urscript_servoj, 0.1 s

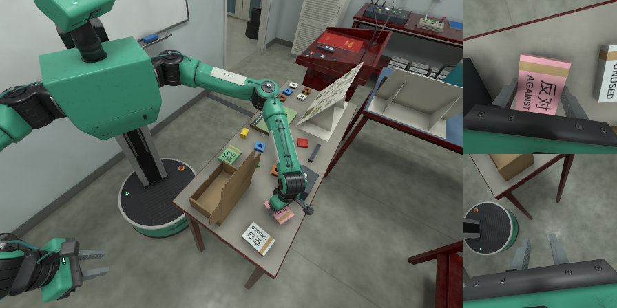R joints 91 49 -84 94 -69 78 -45, 620 -199 237, -1 45 -89, 100 0 -1, 34. L joints 82 44 -97 69 89 -77 25, 705 376 30, 0 0 -100, -1 -100 0, 73. Torso joints 609. Base. Camera 880 3 826, -51 36 -78, 54 84 3
servoj([1.5905, 0.8609, -1.4612, 1.6484, -1.2121, 1.3641, -0.7908]) # right
rq_move(176) # right
servoj([1.4346, 0.7630, -1.6905, 1.1985, 1.5558, -1.3356, 0.4374]) # left
rq_move(86) # left
set_torso([0.609])
set_base([0.000, 0.000, 0.0000])

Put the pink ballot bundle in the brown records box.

servoj([1.5897, 0.8617, -1.4615, 1.6496, -1.2128, 1.3630, -0.7909]) # right
servoj([1.5050, 0.7833, -1.6886, 1.2351, 1.5816, -1.4008, 0.4478]) # left
rq_move(109) # left
set_base([0.000, 0.000, 0.0002])
